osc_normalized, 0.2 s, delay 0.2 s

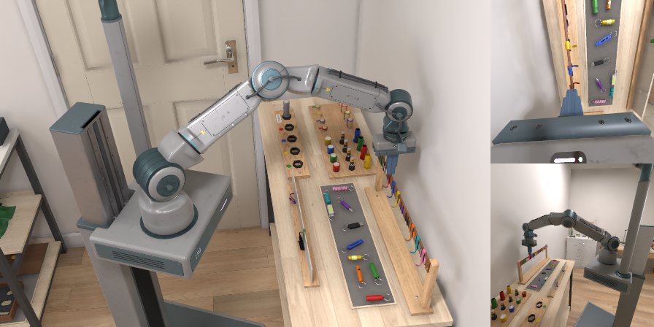R 630 334 204, 0 1 -100, -93 -38 -1, 0. Base. Camera 685 -926 1218, -30 73 -62, 94 32 -7

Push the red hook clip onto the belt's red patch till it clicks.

[0.000, 0.000, -0.029, 0.000, 0.000, 0.000, 1.00, 0.000, 0.000, 0.000]
